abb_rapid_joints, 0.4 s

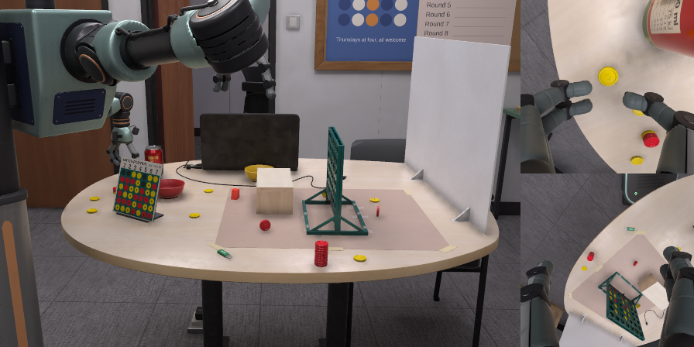R joints 32 96 133 -64 109 136, 305 -365 431, 0 0 -100, 0 100 0, 126, tips 0 -75 146, 12 74 147, -12 74 147. L joints 29 31 64 27 -96 88, 536 492 53, 0 0 -100, 20 -98 0, 32, tips 0 25 129, 12 -24 131, -12 -24 131. Torso joints 698. Base. Camera -487 -1158 570, 70 66 -28, 69 -73 0
T_ROB_R: MoveAbsJ [31.8,95.7,132.9,-63.6,109.2,135.8], vmax, fine, tool0;
T_ROB_R: g_MoveTo 126.1;
T_ROB_R: Set_thumb [0.0,-74.9,145.6];
T_ROB_R: Set_index [11.5,73.6,146.7];
T_ROB_R: Set_middle [-11.5,73.6,146.7];
T_ROB_L: MoveAbsJ [29.0,31.4,63.6,27.2,-95.7,87.9], vmax, fine, tool0;
T_ROB_L: g_MoveTo 32.1;
T_ROB_L: Set_thumb [0.0,25.4,129.4];
T_ROB_L: Set_index [11.5,-23.8,130.9];
T_ROB_L: Set_middle [-11.5,-23.8,130.9];
Set_torso [698.0];
Set_base [0.0,0.0,0.0];

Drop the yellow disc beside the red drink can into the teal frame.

T_ROB_R: MoveAbsJ [31.5,96.3,132.9,-63.4,108.6,135.5], vmax, fine, tool0;
T_ROB_L: MoveAbsJ [31.1,29.6,56.3,25.2,-91.2,86.0], vmax, fine, tool0;
T_ROB_L: Set_thumb [0.0,25.2,129.3];
T_ROB_L: Set_index [11.5,-23.7,130.7];
T_ROB_L: Set_middle [-11.5,-23.7,130.7];
Set_base [-0.1,-0.2,0.0];
